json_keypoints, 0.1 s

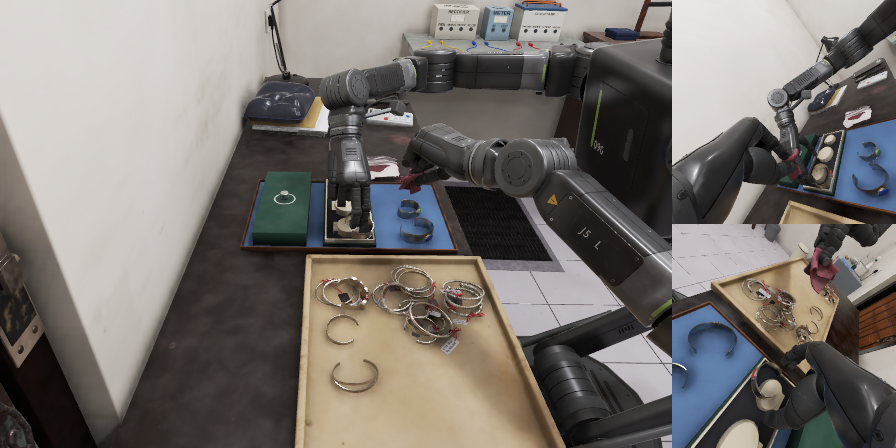R 553 -19 68, 4 -9 -100, -16 98 -9, 72, tips 15 3 125, 24 90 126, 7 91 125, -10 40 66, -22 39 60. L 458 85 200, 33 -47 -82, -47 67 -58, 0, tips 16 -38 125, 16 -54 126, 6 -45 63, -10 -43 56, -22 -42 51. Base. Camera 601 750 543, -2 -83 -55, -100 0 2
{"right": {"points": [547.9, -8.7, 187.7, 560.3, -64.5, 72.5, 545.8, 26.3, 64.0], "thumb": [15.0, 3.1, 124.6], "index": [23.6, 90.0, 125.7], "middle": [6.6, 90.7, 125.3], "ring": [-10.1, 40.5, 65.8], "little": [-21.5, 39.0, 59.6]}, "left": {"points": [418.7, 142.3, 297.6, 453.4, 92.1, 193.8, 462.8, 78.7, 205.4], "thumb": [15.6, -38.4, 125.3], "index": [16.2, -53.7, 126.2], "middle": [6.4, -44.8, 62.8], "ring": [-10.1, -43.3, 55.8], "little": [-21.8, -41.6, 51.0]}, "base": [0.0, 0.0, 0.000]}

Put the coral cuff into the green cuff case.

{"right": {"points": [540.0, -3.6, 187.6, 557.3, -61.6, 74.3, 539.7, 27.7, 63.0], "thumb": [14.9, 3.3, 124.9], "index": [23.6, 90.2, 125.6], "middle": [6.7, 90.8, 125.2], "ring": [-10.1, 40.4, 65.4], "little": [-21.3, 39.1, 59.4]}, "left": {"points": [418.7, 142.4, 297.6, 453.5, 92.3, 193.8, 462.8, 78.9, 205.3], "thumb": [16.8, -59.3, 117.3], "index": [20.4, -32.6, 117.4], "middle": [6.4, -44.8, 62.7], "ring": [-10.3, -43.6, 55.6], "little": [-21.4, -41.6, 51.0]}, "base": [-0.2, 0.2, 0.000]}
